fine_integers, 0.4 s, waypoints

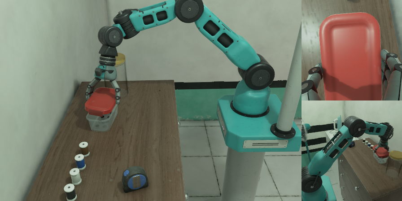R 616 146 1051, 16 35 -92, 98 -16 11, 93, tips 0 -55 123, 19 53 124, 0 53 123, -19 53 123. Camera 400 1067 1607, 4 -85 -53, -100 -2 -3
61571,14638,105086,-22115,-19239,-5416,9284,0,-5484,12257,1935,5288,12367,0,5280,12338,-1935,5304,12347

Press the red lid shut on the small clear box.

61596,14556,103072,-22126,-19225,-5405,7838,0,-4047,12526,1935,4505,12490,0,4401,12463,-1935,4473,12478
